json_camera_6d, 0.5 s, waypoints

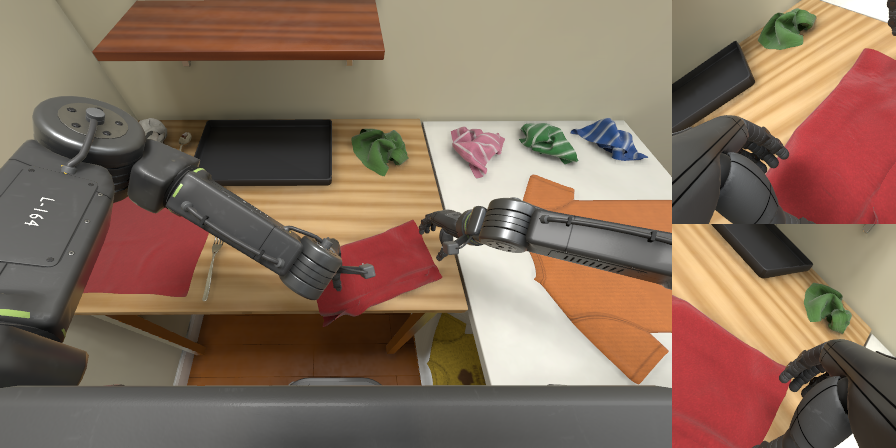R 212 42 633, -8 63 77, -28 -76 59, 60, tips 12 3 105, 18 76 105, 3 76 105, -11 76 102, -23 77 91. L 2 97 597, 18 64 75, 7 75 -65, 60, tips 12 -3 105, 18 -75 106, 3 -76 105, -11 -76 102, -23 -78 91. Base. Head 0 57. Camera 1502, 0 -54 -84
{"right": {"position": [0.212, 0.042, 0.633], "rotation": [-0.957, 0.171, -0.235, -0.280, -0.759, 0.588], "gripper": 0.060, "thumb": [0.012, 0.003, 0.105], "index": [0.018, 0.076, 0.105], "middle": [0.003, 0.076, 0.105], "ring": [-0.011, 0.076, 0.102], "little": [-0.023, 0.077, 0.091]}, "left": {"position": [0.002, 0.097, 0.597], "rotation": [0.981, -0.171, -0.094, 0.068, 0.753, -0.655], "gripper": 0.060, "thumb": [0.012, -0.003, 0.105], "index": [0.018, -0.075, 0.106], "middle": [0.003, -0.076, 0.105], "ring": [-0.011, -0.076, 0.102], "little": [-0.023, -0.078, 0.091]}, "base": [0.000, 0.000, 0.000], "head": [-0.001, 0.999]}

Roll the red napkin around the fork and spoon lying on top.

{"right": {"position": [0.194, 0.031, 0.654], "rotation": [-0.950, 0.197, -0.241, -0.302, -0.773, 0.558], "gripper": 0.069, "thumb": [0.012, -0.001, 0.105], "index": [0.018, 0.080, 0.105], "middle": [0.003, 0.080, 0.105], "ring": [-0.011, 0.080, 0.102], "little": [-0.023, 0.081, 0.090]}, "left": {"position": [0.009, 0.083, 0.620], "rotation": [0.976, -0.209, -0.064, 0.128, 0.784, -0.607], "gripper": 0.069, "thumb": [0.012, 0.001, 0.105], "index": [0.018, -0.079, 0.106], "middle": [0.003, -0.079, 0.105], "ring": [-0.011, -0.081, 0.102], "little": [-0.023, -0.081, 0.090]}, "base": [0.000, 0.000, 0.000], "head": [-0.001, 0.998]}
